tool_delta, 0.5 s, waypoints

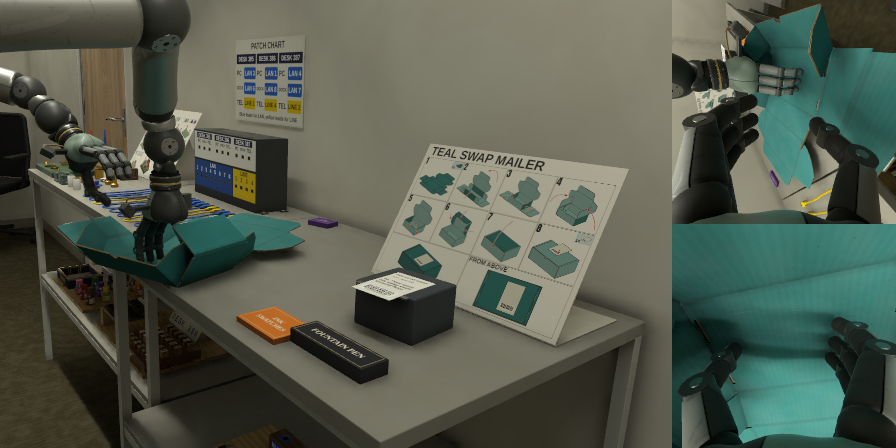R -324 348 1124, 0 100 2, -79 -1 61, 101, tips 0 -59 144, 23 60 146, 0 59 146, -23 58 146. L -476 222 1239, 69 58 -43, -49 82 30, 60, tips 0 39 145, 23 -38 147, 0 -38 147, -23 -38 147. Base. Camera 367, 1 22 97, 100 -4 0

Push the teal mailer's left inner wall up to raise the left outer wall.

R516478510499501527485t500501501i500495501m500496501r500500500 L500499501500500500501t500501500i500500500m500500500r500500500 B500500500
